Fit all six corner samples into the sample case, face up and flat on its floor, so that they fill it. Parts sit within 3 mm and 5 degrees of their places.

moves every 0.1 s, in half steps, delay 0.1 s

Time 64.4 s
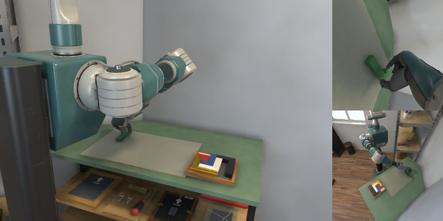C519 R451630552521578559405500532023t515521624i515573625m506544574r490540566l479539559e510538474

R499500498
hold
hold
hold
hold
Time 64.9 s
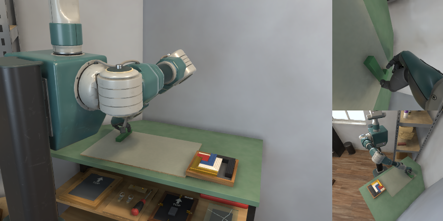C519 R451630552521578559405500532023t515521624i515573625m506544574r490540566l479539559e510538473

R501500497
hold
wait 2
R499506496
R499514496501502497500
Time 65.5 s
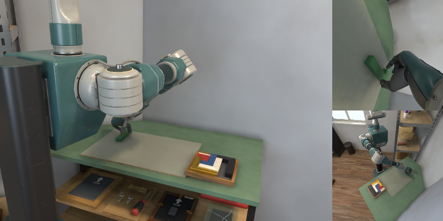C519 R451631551521578559405500532023t515521624i515573625m506544574r490540566l479539559e510539473

R499520496e502528499
R499522498t500503500i500498500e505528496
R501518497t500505500i500496500e507528496
R500508500t500505500e505516496
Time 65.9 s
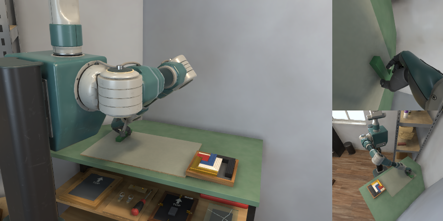C519 R452635551522577559406501533018t515524624i515571625m506544574r490540566l479539559e511543473

R497506499t500505500i500496500e505516496
Rt500504500i500496500e505510496
Rt500504500i500496500
Rt500504500i500496500
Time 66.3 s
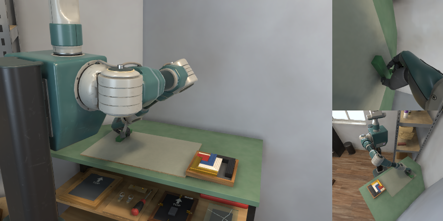C519 R452636552522577560406501533012t516529625i515567625m506544574r490540566l479539559e512546472

Rt499502500i499500500
Rt500505498i500494498m500500499r500500499
Rt501512496i502488496m500500497r500500497l500501498
Rt502516495i503483495l501500497
Ri502485496m500500497r500500497l501500497
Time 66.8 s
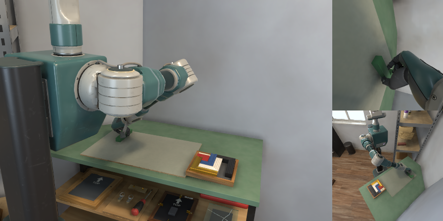C519 R452636552522577560406501533010t515530624i516566625m506544572r490540564l479539558e512546472

Rm500500497r500500497l501501498
R497500497m500500497r500500497l500500498
Rm500500497r500500497l500500498
hold
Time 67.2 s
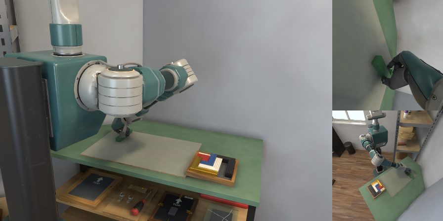C519 R452636551522577560406501533009t516530624i515565625m506544569r490540561l479539555e512546472

Rm500500497r500501497l500501498
hold
Rm500500497l500501498
R497494499r500501499
